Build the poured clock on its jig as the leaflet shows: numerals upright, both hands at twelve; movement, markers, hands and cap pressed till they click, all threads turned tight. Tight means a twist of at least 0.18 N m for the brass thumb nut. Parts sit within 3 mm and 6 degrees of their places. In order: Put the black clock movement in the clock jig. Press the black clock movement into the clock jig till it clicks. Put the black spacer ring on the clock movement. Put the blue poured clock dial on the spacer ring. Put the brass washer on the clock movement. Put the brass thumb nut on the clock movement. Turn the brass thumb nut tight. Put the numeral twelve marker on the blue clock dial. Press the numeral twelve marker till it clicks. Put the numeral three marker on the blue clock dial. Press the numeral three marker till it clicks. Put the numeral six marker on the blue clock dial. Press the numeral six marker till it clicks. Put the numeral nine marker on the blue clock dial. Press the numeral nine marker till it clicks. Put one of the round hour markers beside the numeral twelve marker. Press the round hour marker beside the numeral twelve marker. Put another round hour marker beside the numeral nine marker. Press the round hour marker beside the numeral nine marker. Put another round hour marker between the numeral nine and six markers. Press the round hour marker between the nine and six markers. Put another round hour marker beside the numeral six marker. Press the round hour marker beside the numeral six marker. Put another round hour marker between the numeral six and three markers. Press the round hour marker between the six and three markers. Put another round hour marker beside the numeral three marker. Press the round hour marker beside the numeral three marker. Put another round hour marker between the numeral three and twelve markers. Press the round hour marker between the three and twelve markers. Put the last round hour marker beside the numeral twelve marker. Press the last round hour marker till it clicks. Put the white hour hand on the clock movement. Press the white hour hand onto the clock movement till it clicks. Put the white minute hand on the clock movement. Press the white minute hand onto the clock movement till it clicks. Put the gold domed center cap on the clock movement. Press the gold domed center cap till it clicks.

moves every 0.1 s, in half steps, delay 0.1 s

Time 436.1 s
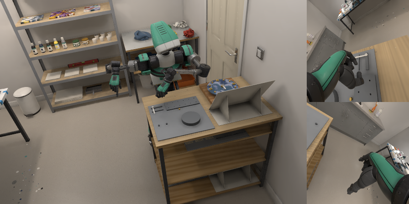C536 R400769661500600500486500401070t515488623i516602625m506544574r490540566l478539560e371764752 L481789656501600501584499554013t518473606i517433607m506457574r490460566l478461560e575767707

L415520480499536502500e416492485
L431542483499526502500e440484492
L448560484499514502500e461486497
L472560489e485490499
